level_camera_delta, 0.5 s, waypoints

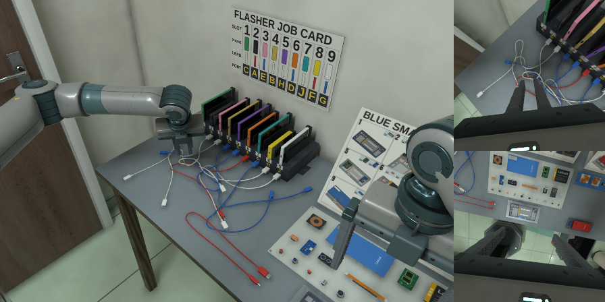R 222 468 249, 0 100 0, 77 0 -64, 128. L -143 664 808, -5 91 40, 99 -1 14, 24. Base. Camera 756, -1 64 77, 100 1 0

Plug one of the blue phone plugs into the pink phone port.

R500500500500500500500 L464511537500427501500 B500500500
